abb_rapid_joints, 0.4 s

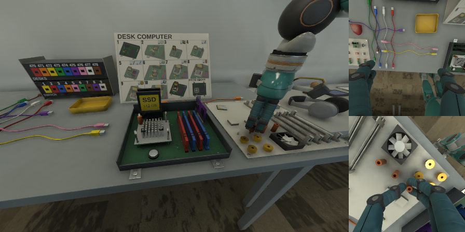R joints 84 74 -89 112 85 -67 -77, 425 -274 37, 1 0 -100, -70 71 -1, 2, tips 0 -10 145, 12 9 146, -12 10 147. L joints 99 77 -62 80 -81 107 -62, 511 372 313, 0 1 -100, 0 -100 -1, 126, tips 0 75 145, 12 -74 147, -12 -74 147. Torso joints 467. Base. Head -8 33. Camera 196 -13 235, 83 -12 -54, -14 -99 0
T_ROB_R: MoveAbsJ [84.5,74.5,-88.5,112.2,84.9,-67.1,-77.3], vmax, fine, tool0;
T_ROB_R: g_MoveTo 2.2;
T_ROB_R: Set_thumb [0.0,-9.9,145.4];
T_ROB_R: Set_index [11.5,9.1,146.1];
T_ROB_R: Set_middle [-11.5,9.6,146.9];
T_ROB_L: MoveAbsJ [98.5,76.7,-62.2,79.7,-80.6,107.1,-62.4], vmax, fine, tool0;
T_ROB_L: g_MoveTo 126.1;
T_ROB_L: Set_thumb [0.0,75.1,145.4];
T_ROB_L: Set_index [11.5,-74.1,146.5];
T_ROB_L: Set_middle [-11.5,-74.1,146.5];
Set_torso [466.9];
Set_base [0.0,0.0,0.0];
Set_head [-8.1,32.9];

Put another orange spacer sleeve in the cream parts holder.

T_ROB_R: MoveAbsJ [83.7,74.0,-88.8,111.9,84.1,-66.4,-77.1], vmax, fine, tool0;
T_ROB_R: g_MoveTo 1.0;
T_ROB_R: Set_thumb [0.0,-9.3,144.6];
T_ROB_R: Set_index [11.5,9.2,146.1];
T_ROB_R: Set_middle [-11.5,8.6,146.7];
Set_base [0.0,-0.2,0.0];
